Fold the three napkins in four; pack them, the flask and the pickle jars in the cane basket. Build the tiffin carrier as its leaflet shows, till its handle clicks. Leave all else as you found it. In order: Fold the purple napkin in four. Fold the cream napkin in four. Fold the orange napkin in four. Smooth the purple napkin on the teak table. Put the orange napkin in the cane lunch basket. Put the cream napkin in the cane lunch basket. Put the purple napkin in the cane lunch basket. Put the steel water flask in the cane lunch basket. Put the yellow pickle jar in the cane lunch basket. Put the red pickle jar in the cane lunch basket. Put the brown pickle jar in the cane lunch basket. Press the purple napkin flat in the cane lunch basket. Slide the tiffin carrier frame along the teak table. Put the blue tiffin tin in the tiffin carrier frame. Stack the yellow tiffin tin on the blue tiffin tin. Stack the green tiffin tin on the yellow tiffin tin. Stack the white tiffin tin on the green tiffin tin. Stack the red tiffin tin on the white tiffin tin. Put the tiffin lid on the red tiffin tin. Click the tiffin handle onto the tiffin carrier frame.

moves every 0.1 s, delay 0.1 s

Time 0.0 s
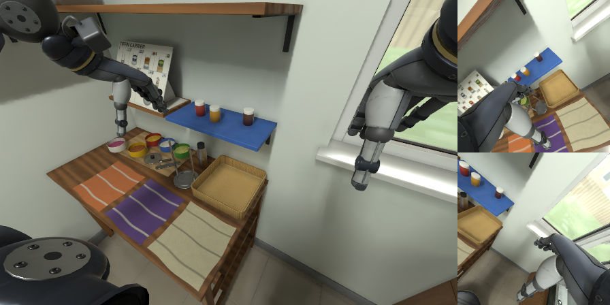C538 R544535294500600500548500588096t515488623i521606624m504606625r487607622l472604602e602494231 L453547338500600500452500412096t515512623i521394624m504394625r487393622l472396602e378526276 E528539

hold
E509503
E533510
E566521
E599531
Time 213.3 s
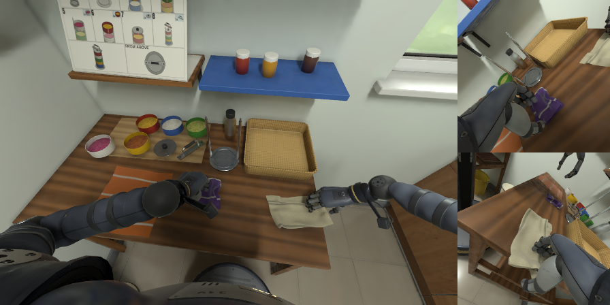C552 R591668310499600501401499513066t515507624i521587625m504590625r487588622l472590609e633574249 L479634310500600500466500406043t515482625i521425626m504424626r487424622l473422610e393605272 E508552

Rm500495501
hold
hold
Rm500495500
hold
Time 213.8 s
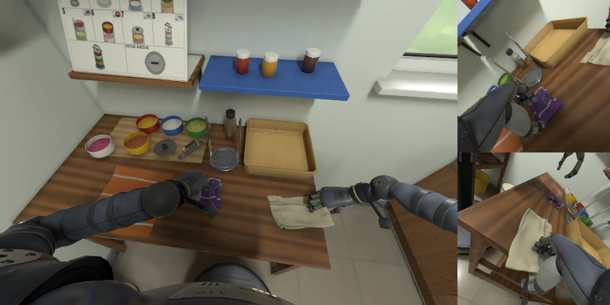C552 R592668310499600501401499513066t515507624i521587625m504588626r487588622l472590609e633574249 L479634310500600500466500406043t515482625i521425626m504424626r487424622l473422610e393605272 E508552

hold
R505504498
R508504498
R509504498
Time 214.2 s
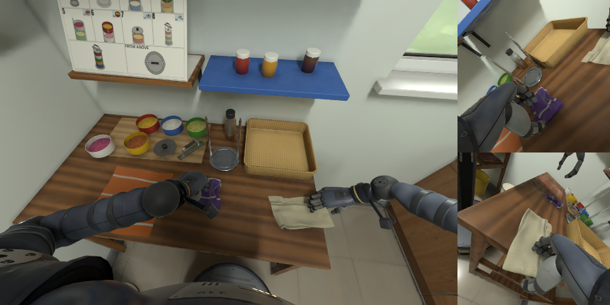C552 R593668310499600501401499513065t515506624i521587625m504587625r487588622l472590609e633574248 L479634310500600500466500406043t515482625i521425626m504424626r487424622l473422610e393605272 E508552

R509504499498500498500
R509504499
R508504499499500499500t500497500i500503500m500501501r500503500l500503499
R507502498500500501500m500502501
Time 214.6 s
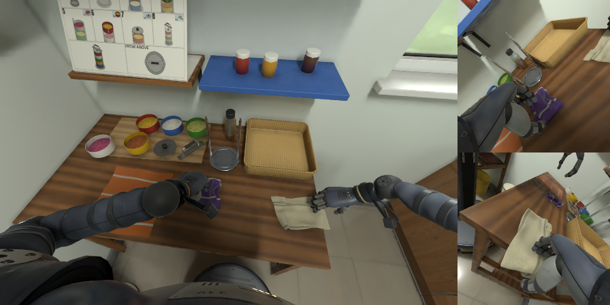C552 R596668310499600500401499513066t515506624i521587625m504587625r487588622l472590609e633574248 L479634310500600500466500406043t515482625i521425626m504424626r487424622l473422610e393605272 E508552

R507500498500500504500t500495500i500505500m500504501r500505500l500504498
R506498499500500506500t500495500i500505500m500506501r501505500l500504498
R505496500500500507500t500495500i500505500m500506500
R503496501501500507500t500495500i500505500m500506499r500505500l500506497
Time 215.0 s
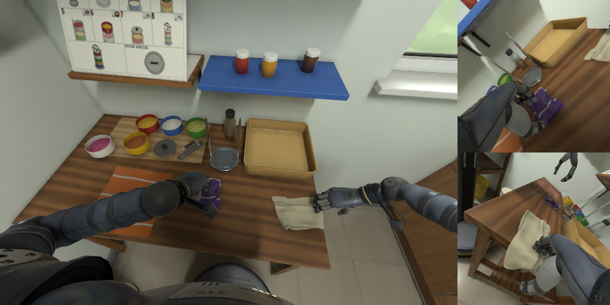C552 R597668309492600500401492513077t515501624i521593625m504592626r487594622l473592608e633575247 L479634309500600500466500406043t515482625i521425626m504424626r487424622l473422610e392605271 E508552

R502498501501500508500t500495500i500504500m500504499r500504500l499507497
R502501501501500509500
R501503502501500509500i500502500m500502500r500502500
R500504502501500509500
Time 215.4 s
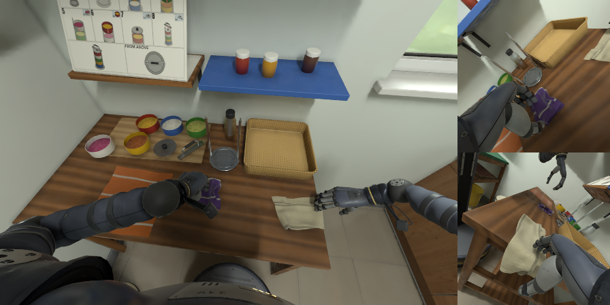C552 R598667310478597502403478513087t515495624i521598625m504597625r488598622l472596606e631579247 L479634309500600500466500406043t515482625i521425626m504424626r487424622l473422610e393605271 E508552

R500504503502500510500t500499500i500501500m500502500r500502500l500503499
R500504502502500510500i500501500
R499504502501500510500
R497504501501500510500e489519503
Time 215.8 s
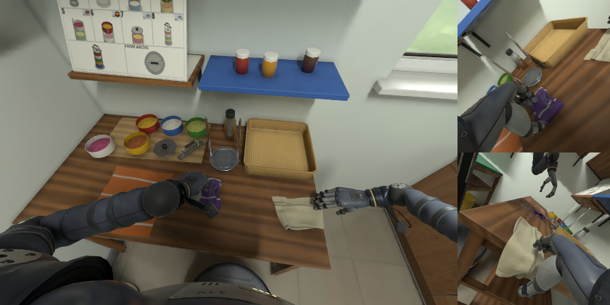C552 R597669311463593504408463512090t515494624i521599625m504599625r488600622l472599605e628585250 L479634309500600500466500406043t515482625i521425626m504424626r487424622l473422610e393605271 E508552

R495504501501500509500e488521501
R494505501501500509500e486520502
R494504501501500509500e486519505
R495504501501500509500e485517506
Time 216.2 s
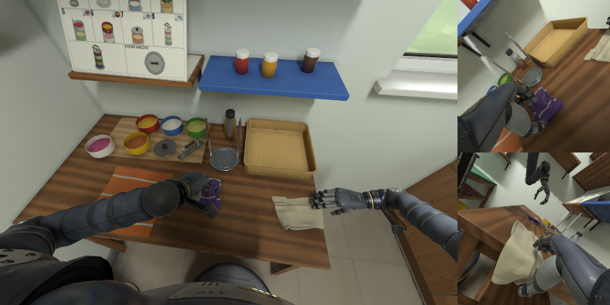C552 R594670311450587506414450512090t515494624i521600625m504599625r488600622l472599605e622594251 L479634309500600500466500406043t515482625i521425626m504424626r487424622l473422610e393605271 E508552

R494504501501500508500t500501500i500499500m500499500r500499500
R490503502501500507500
R487501503501500505500t500502500m500499500r500497500l500499501e490511501
R485500504500500503500t500506501i500497501m500499500e492511497
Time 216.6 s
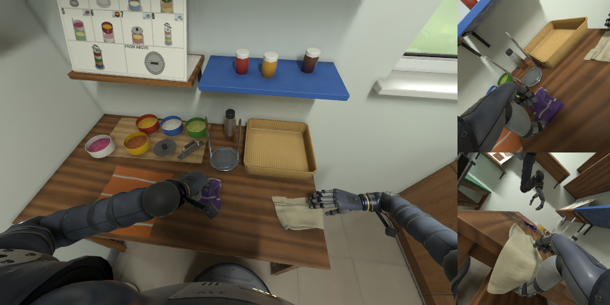C552 R590671312441581507420441511088t515496624i521598625m504599625r488599622l472599605e617599253 L479634309500600500466500406043t515482625i521425626m504424626r487424622l473422610e393605271 E508552

R486500503500500502500t500501500i500499500e494509497
R492500502t500506501i500496501m500498500r500495500l500496502
Rt500498500i500501500m500499500r500500499l499500500
Ri500500499r500501500l500502499
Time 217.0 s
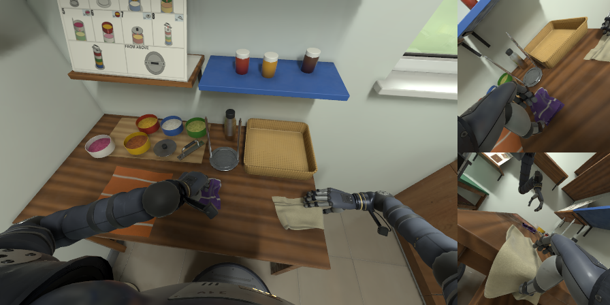C552 R586671313440580507421439511082t515500625i521596626m504597625r488594622l472595607e615602252 L479634309500600500466500406043t515482625i521425626m504424626r487424622l473422610e393605271 E508552

Ri500501499r500503500
hold
hold
hold
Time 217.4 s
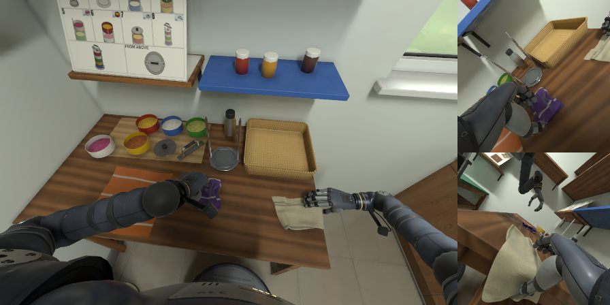C552 R586671313440580507421439511085t515497625i521597625m504597625r488597622l473596606e615602252 L479634309500600500466500406043t515482625i521425626m504424626r487424622l473422610e393605271 E508552

hold
hold
hold
R500499500t500499500i500499501m500499500l499501500
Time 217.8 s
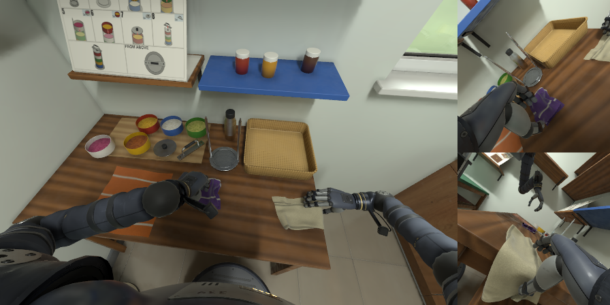C552 R586671313440580507421440511085t515497625i521597625m504597625r488597622l473596606e615602252 L479634309500600500466500406043t515482625i521425626m504424626r487424622l473422610e393605271 E508552

R502498500500500498500t500501500i500497500r500494500l500497502
R504496500500500496500t501506501i500495501m500498500r500493500l500496502
R506495499500500495500t501500500i500501500m500499500r500497500l500498501
R506494499499500495500t500504500i500499500m500498500r500498500l500498501
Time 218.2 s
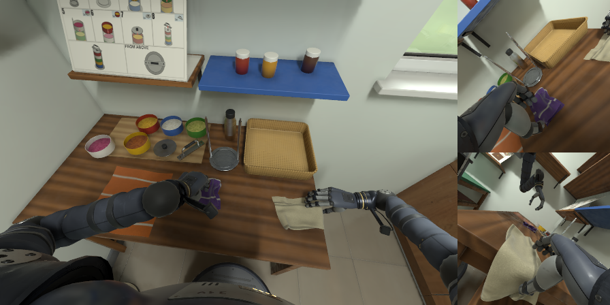C552 R588670313444582507418443511080t515499625i521593626m504596625r488592622l473593608e618600250 L479634309500600500466500406043t515482625i521425626m504424626r487424622l473422610e393605271 E508552

R506494499499499494500t500499499i500501499r500503500l500502499
R505493499500499493500i500499500m500499500r500498500l500499501
R503492500500499493500t500505500i500497500m500497500r500497500l500498501
R499492499499499492500t500504500m500496500r500498500l500499500
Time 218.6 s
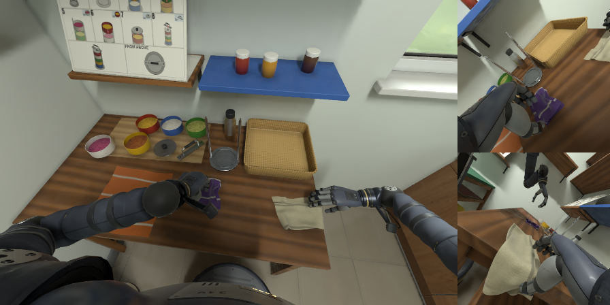C552 R590667313452588506413452510079t515500625i521593626m504594625r488591622l473592608e622595247 L479634309500600500466500406043t515482625i521425626m504424626r487424622l473422610e393605271 E508552

R497492499499499492500m500499500
R497491499499500492500i500498500m500497500r500499500l500499500
R496490499499500492500t500501500i500499500m500499500
R496490498499499492500t500506500i500497500m500497500r500496500l500497501
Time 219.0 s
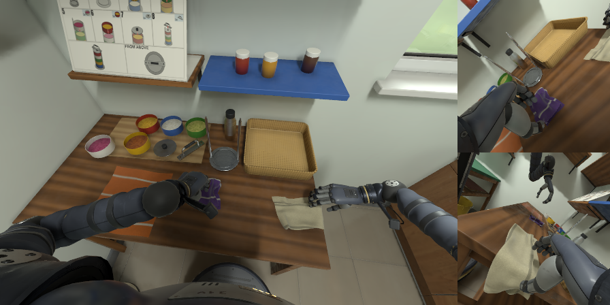C552 R589664312464593504407464510072t515504625i521590626m504591625r488590622l473591608e627590244 L479634309500600500466500406043t515482625i521425626m504424626r487424622l473422610e393605271 E508552

R496491498499499492500t500504500i500496500m500496500l500498501
R496491499499499492500i500496500m500495500r500495500l500496501
R495491499500499492500t500503500i500496500m500495500r500497500
R494492499500499491500t500503500i500499500m500499500r500496500l500496500
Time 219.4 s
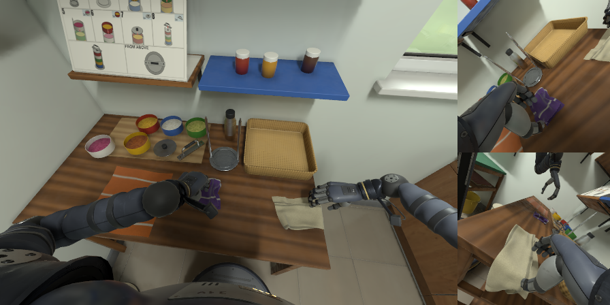C552 R588660312476597502403476509063t515508625i521586626m504586625r488585622l473586610e630585242 L479634309500600500466500406043t515482625i521425626m504424626r487424622l473422610e393605271 E508552

R490495499499499491500t500501500i500498500m500497500
R485497500499498492500t500503500i500495500m500495500r500495500l500496500
R484498500500498492500t500504500e501495506
R484499500500499492500i500495500m500495500r500495500l500496500e501495507
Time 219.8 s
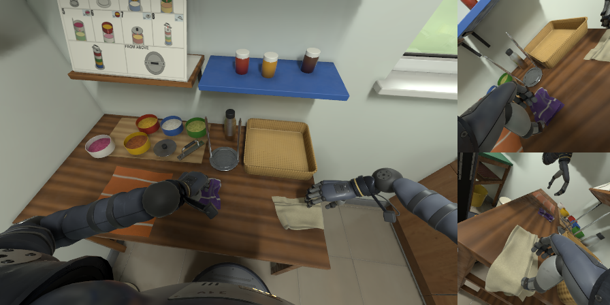C552 R583659311489599501401489507055t515511625i521581626m504581625r488580622l473582609e631583243 L479634309500600500466500406043t515482625i521425626m504424626r487424622l473422610e393605271 E508552

R485499500499499492500t500504500i500495500m500495500l500497500
R485500500499499493500t500504500i500495500m500495500r500497500l500496500
R486503500500499495500t500504500
R488507500500499497500t500501500i500499500m500499500
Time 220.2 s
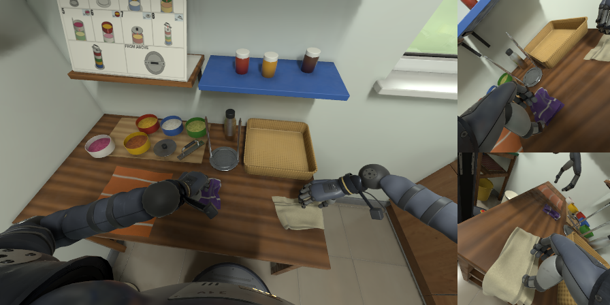C552 R577659312499600500400499506045t515516625i521576626m504576625r488577622l472578609e630582246 L479634309500600500466500406043t515482625i521425626m504424626r487424622l473422610e393605271 E508552

R492512499t500506499i500496499m500498499
R495515499500500499500t500502500i500499500m499500500
R498516499i500501500m499500500
R500514500i500502500m500501500
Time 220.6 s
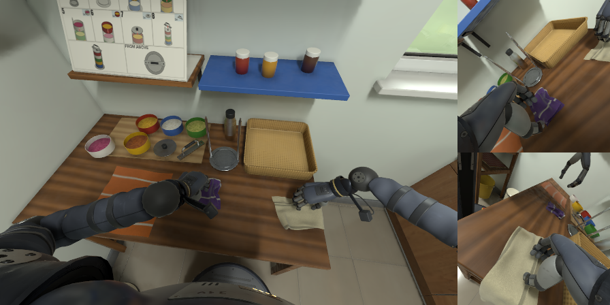C552 R575665311501600500400501505041t515519624i521574625m504575625r488576622l472578609e628585248 L479634309500600500466500406043t515482625i521425626m504424626r487424622l473422610e393605271 E508552

R500508500i500501500
hold
R500500500
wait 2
R500501500
R500502500
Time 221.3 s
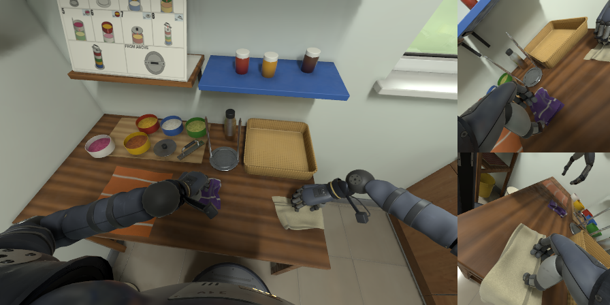C552 R575667311501600500400501505042t515518625i521575625m504575625r488576622l472578609e628587248 L479634309500600500466500406043t515482625i521425626m504424626r487424622l473422610e393605271 E508552

hold
R500501500
R500501500
R500502499
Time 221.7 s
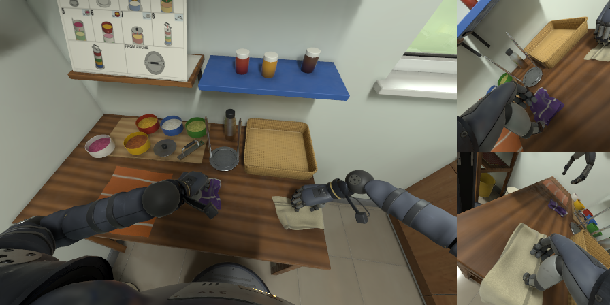C552 R575668311501600500400501505042t515518625i521575625m504575625r488576622l472578609e627587248 L479634309500600500466500406043t515482625i521425626m504424626r487424622l473422610e393605271 E508552

hold
R500501500t500505500i500496500m500496500r500495500l500497500
R500502500i500495500
Rt500506500m500496501r500495500l500496500
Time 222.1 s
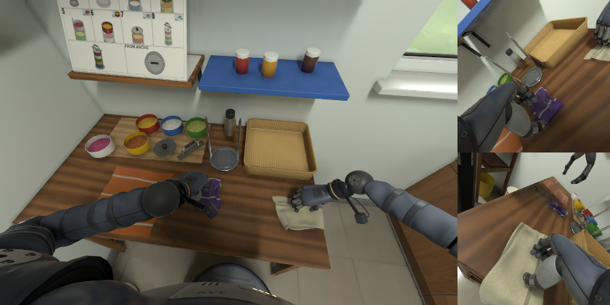C552 R575668311501600500400501505037t515521625i521573625m504573625r488573622l472575609e627587248 L479634309500600500466500406043t515482625i521425626m504424626r487424622l473422610e393605271 E508552

Rt500506500i500495500m500496501r500494500l500496500
Ri500495500m500495500l500496500
R500503500t500505500i500495500m500495500r500494500l500496500
Rt500506500i500495500m500495500r500494500l500495500
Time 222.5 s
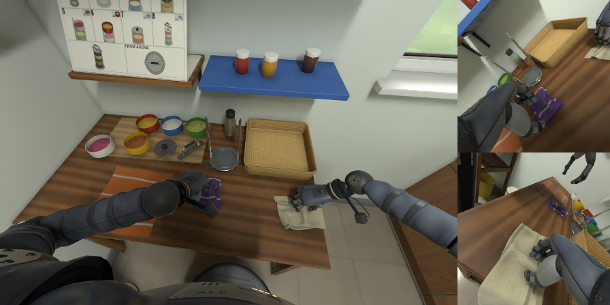C552 R575668311501600500400501505027t515525625i521568625m504568625r488567622l472571610e627587248 L479634310500600500466500406043t515482625i521425626m504424626r487424622l473422610e393605272 E508552

Ri500495500m500495500r500494500l500495500
Rt500506499i500495500m500495500r500494500l500495500
R500502500t500507499i500495500m500495500r500494500l500494500
Ri500494500m500495500r500494500l500494500
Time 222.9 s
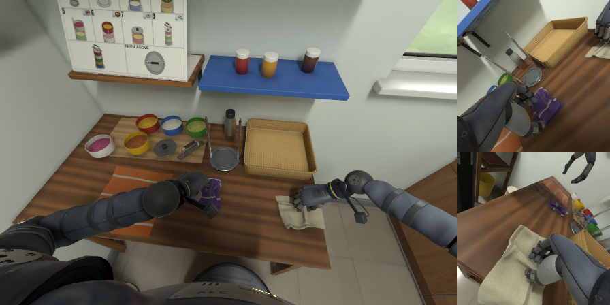C552 R575668312501600500400501505016t515531625i521562626m504562625r488559622l472565610e627587248 L479634310500600500466500406043t515482625i521425626m504424626r487424622l473422610e393605272 E508552

Rt500505500i500494500m500495500r500494500l500494500
R501503499t500504500i500494500m500495500r500494500l500494500
Rt500504500i500494500m500495500r500494499l500494500
Rt500506500i500494500m500494500r500494499l501494500
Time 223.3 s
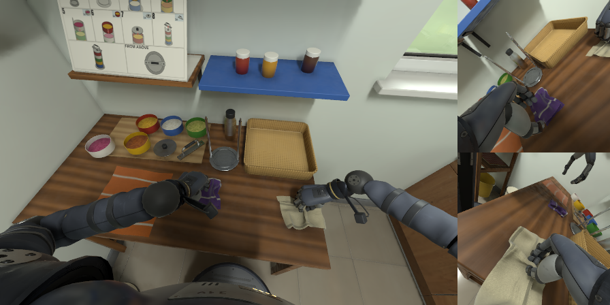C552 R574668312501600500400501505007t515534625i521556626m504557626r488552622l472557610e627587248 L479634310500600500466500406043t515482625i521425626m504424626r487424622l473422610e393605272 E508552

R501502499t500507499i500493499m500494499r500495500l501494500
Rt500503499i500492498m500493499l501494500
R501503500t500508498i500495499m500496499r500498500
Rt500513496i500494498m500496498
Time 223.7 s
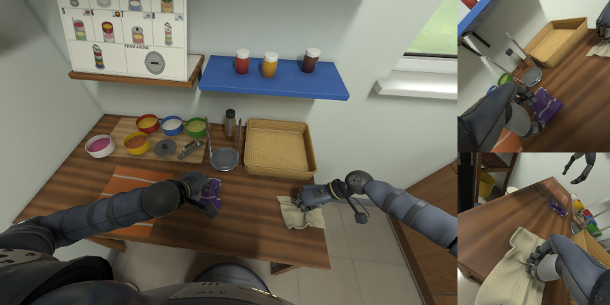C552 R574668311501600500400501505001t515535625i521550626m504552626r488547622l473550610e627587248 L479634309500600500466500406043t515482625i521425626m504424626r487424622l473422610e393605271 E508552

Rt501518494i499492497m500496497
Rt501519493i499491496
Rm501495498
Rt501519494
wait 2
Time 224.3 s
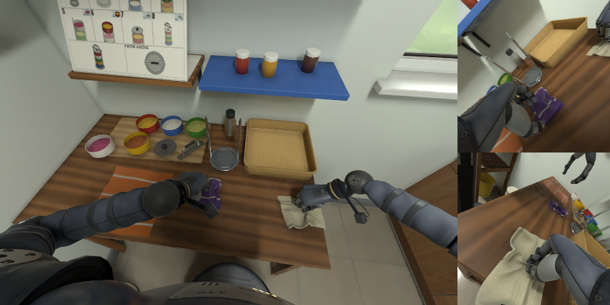C552 R575668312501600500400501505000t516536626i521550625m504553626r488547622l473549610e627587248 L479634310500600500466500406043t515482625i521425626m504424626r487424622l473422610e393605272 E508552

hold
Rt501520494
hold
Rt501520493m500494497
hold
Rt501520493i499491496
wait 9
R499496500
R498492499500500501500
R498488500
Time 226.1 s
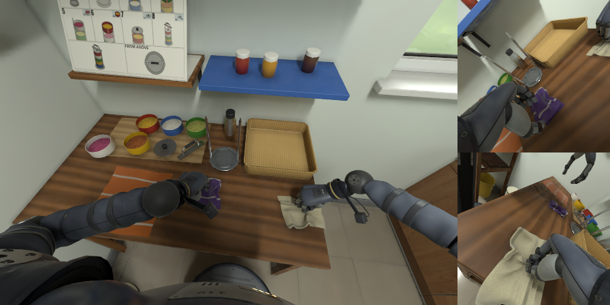C552 R574667311501600500400501505000t516536626i522549625m504553626r488547622l473549610e628586248 L479634309500600500466500406043t515482625i521425626m504424626r487424622l473422610e393605271 E508552

R497485499
R495483500
R493483501499500501500
R491483501
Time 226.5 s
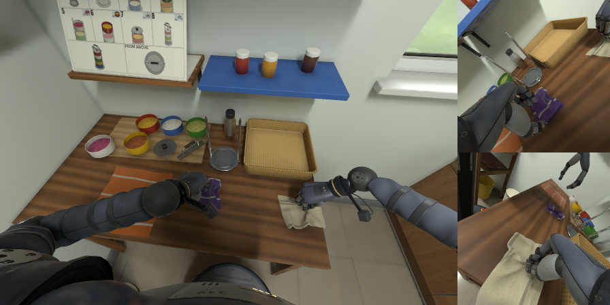C552 R573661311500600500400500505000t516536626i522549625m504553626r488547622l473549610e629585247 L479634309500600500466500406043t515482625i521425626m504424626r487424622l473422610e393605272 E508552

R488484501
R486485501
R484485501
R485484501
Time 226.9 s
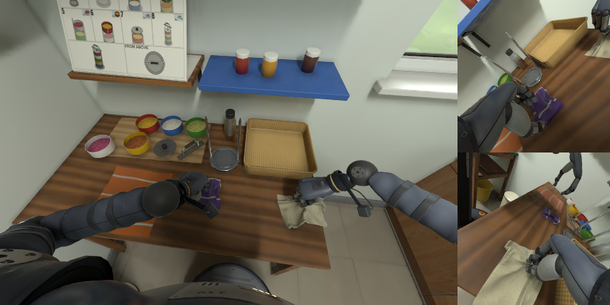C552 R567653312499600499400500505000t516536626i522549625m504553626r488547622l473549610e629583249 L479634309500600500466500406043t515482625i521425626m504424626r487424622l473422610e393605271 E508552

R486483501
R487482502
R488481501
R491480500
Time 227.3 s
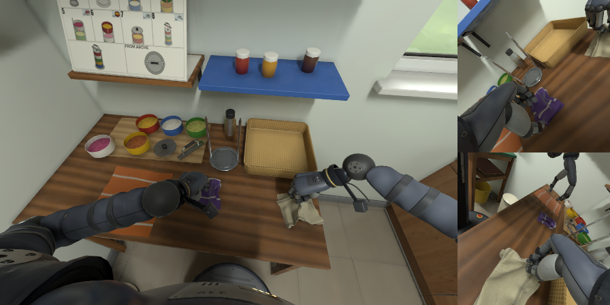C552 R561646312499600499400500505000t516536626i522550625m504553626r488547622l473549610e629582251 L479634309500600500466500406043t515482625i521425626m504424626r487424622l473422610e393605271 E508552

R495479501
R498479500
R499480500
R499480500e503490502
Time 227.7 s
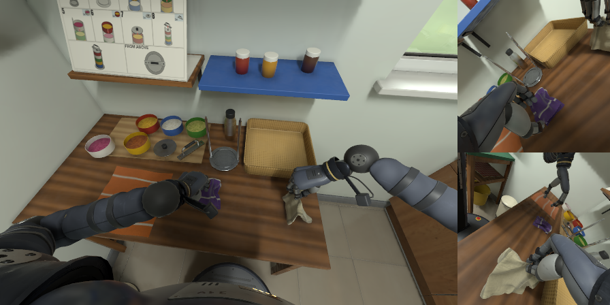C552 R559637312499600500400499505000t516536626i522550625m504553626r488547622l473549610e630579252 L479634309500600500466500406043t515482625i521425626m504424626r487424622l473422610e393605271 E508552

R499481500
R498483500
R498484500
R499485500
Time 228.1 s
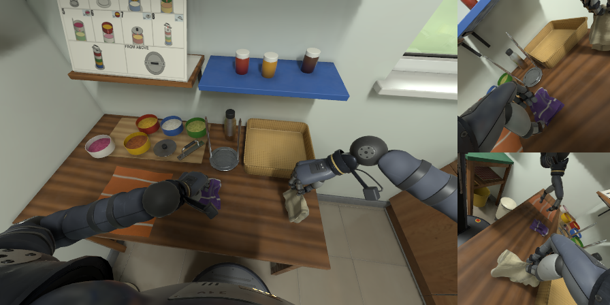C552 R558629312499600499400499505000t516536626i522550625m504553626r488547622l473549610e631576253 L479634309500600500466500406043t515482625i521425626m504424626r487424622l473422610e393605271 E508552

R500487500
R500492500
hold
hold
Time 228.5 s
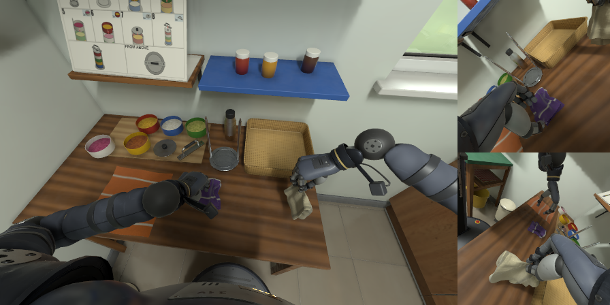C552 R558625312499600499400499505000t516536626i522550625m504553626r488547622l473549610e631575253 L479634309500600500466500406043t515482625i521425626m504424626r487424622l473422610e393605271 E508552

hold
hold
hold
hold
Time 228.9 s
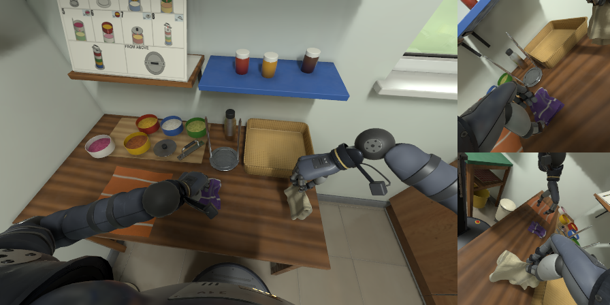C552 R558625312499600499400499505000t516536626i522550625m504553626r488547622l473549610e631575253 L479634309500600500466500406043t515482625i521425626m504424626r487424622l473422610e393605271 E508552

hold
hold
hold
hold
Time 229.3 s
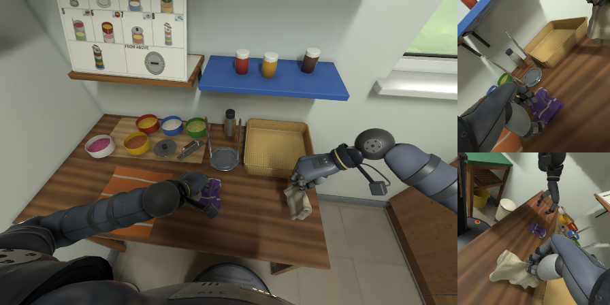C552 R558625312499600499400499505000t516536626i522550625m504553626r488547622l473549610e631575253 L479634309500600500466500406043t515482625i521425626m504424626r487424622l473422610e393605271 E508552

hold
hold
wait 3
R497499501500503500500 L501500500500498497500
R494497502500506500500 L503500500500497494500
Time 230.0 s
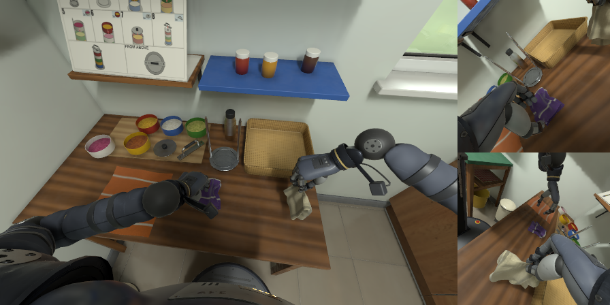C552 R558625312499600499400499506000t516536626i522550625m504553626r488547622l473549610e631575253 L479634309501600500467500406043t515482625i521425626m504424626r487424622l473422610e392605271 E508552

R493496503501508500500 L503500500500496492500
R492496503501509500500 L503499500500495491500
R492496502500510500500 L504499500500495490500
R491496503500510500500 L505500501500495490500m500501500
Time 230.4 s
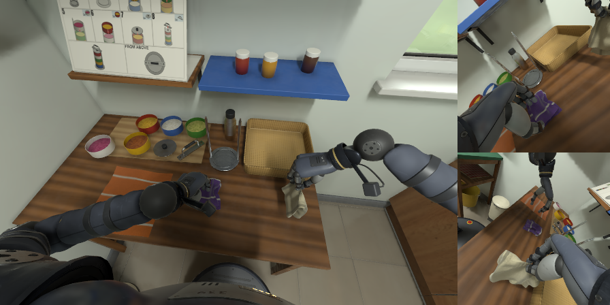C552 R555623314499600500402499518000t516536626i522550625m504553626r488547622l473549610e631575253 L481634309513599500473504404043t515482625i521425626m504424626r487424622l473422610e390605267 E508552

R491496504500511500500 L505500501500494489500
R490496503500511500500 L505500500501494488500
R490495503500511500500 L504500500501494488500
R489495503500512500500 L505500500500493488500
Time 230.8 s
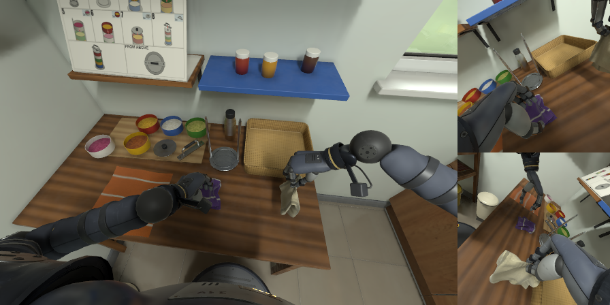C552 R551621315499600500406500534000t516536626i522550625m504553626r488547622l473549610e630575254 L484634310529596503483508402042t515482625i521425626m504425626r487424622l473422610e388605260 E508552

R489495504500513500500 L505500500500493488500
R489495504501513500500 L506501500500493487500t500499500l500501500
R490495504501513500500 L506501500500493487500
R489495504500513500500 L506501500500493487500
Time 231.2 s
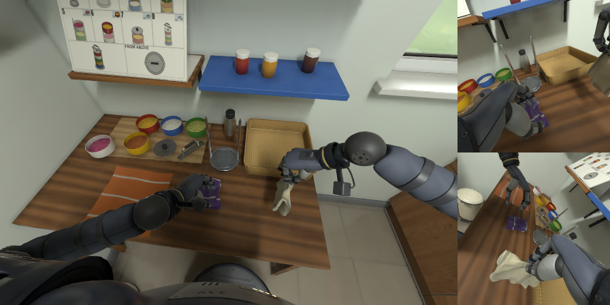C552 R546619317500600500414499552000t516536626i522550625m504553626r488547622l473549610e629576256 L487634310546588506495510401042t515482625i521425626m504425626r487424622l473422610e388607253 E508552

R489494504500513500500 L506500500500493487500e501504484
R489494504500513500500e494502511 L506501500500493487500
R489495504500513500500 L506501500500493487500
R489495504500513499500 L506501500500493487500i500501500r500501500
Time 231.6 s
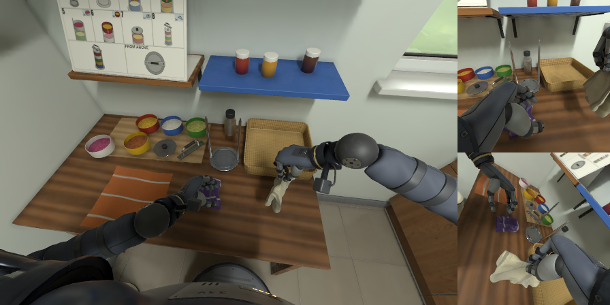C552 R541617319500600500426499567000t515536626i522549625m504553626r488547622l473549610e627578261 L490633310562578512507510401041t515481625i521425626m504425626r487424622l472423610e389609245 E508552

R489495503500513500500 L505501500501493488500
R489495503500512500500 L506501500501494488500
R490496504500512500500 L506501500500494488500
R490496504500511500500 L506501500500494489500
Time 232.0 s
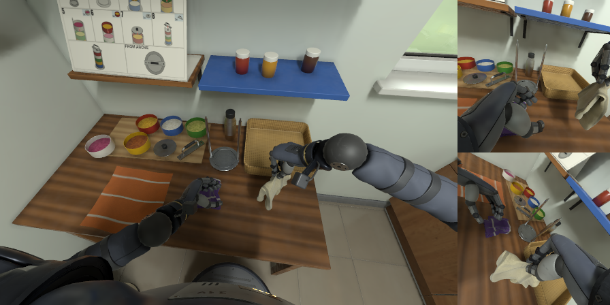C552 R537615320500600500440500580000t515536625i522549625m504553626r488547622l473549610e622581266 L493633311574565519518508402041t515481625i521426626m504425626r487425622l472423610e393612235 E508552

R491496503500511500500 L505501499500494489500
R491495503500511499500 L505501499500494490500
R492496503500510499500 L505501499500494490500
R492497503500509500500 L505501500500495491500e515506482
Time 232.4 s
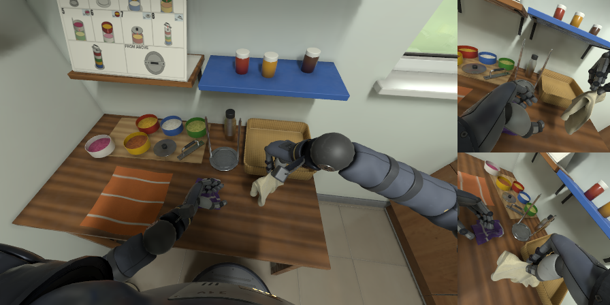C552 R533613322500600500454500589000t515536625i522549625m504553626r488547622l473549610e617583272 L496633311581552526528504404041t515481625i521426626m504425626r487425622l472423610e400616225 E508552

R493497502500508500500 L505500500500496492500e514505485
R494497502500507500500 L504500500500496493500e514504485
R496498501500504500500 L502501500500497495500
hold
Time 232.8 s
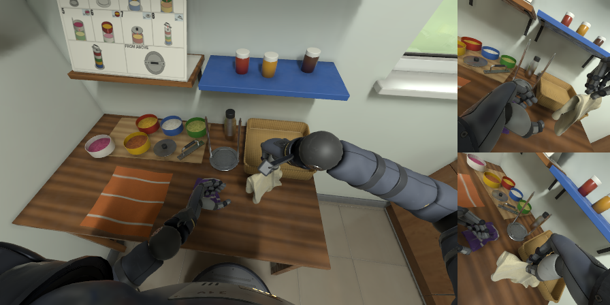C552 R530612323500600500465500594000t515536625i522549625m504553626r488547622l473549610e613585276 L498633311585543531534500406041t515481625i521426626m504425626r487425622l472423610e406618219 E508552

hold
hold
hold
hold
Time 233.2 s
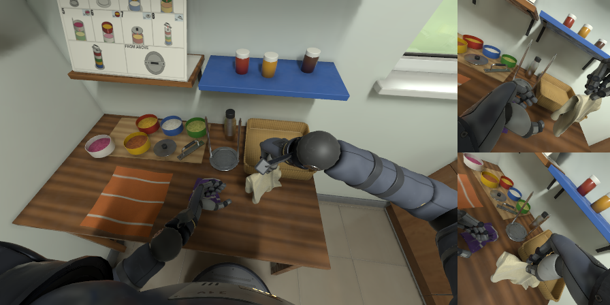C552 R530612323500600500465500594000t515536625i522549625m504553626r488547622l473549610e613585276 L498633311585542531535500406041t515481625i521426626m504425626r487425622l472423610e406618219 E508552

hold
hold
hold
hold
